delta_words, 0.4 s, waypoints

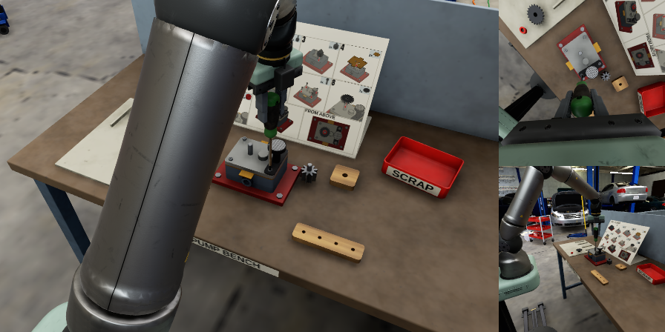R 36 499 658, 0 100 0, 80 0 60, 33. Camera 741, -1 70 71, 100 1 0

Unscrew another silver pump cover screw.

R down 2 near 2 ccw 53 close 33
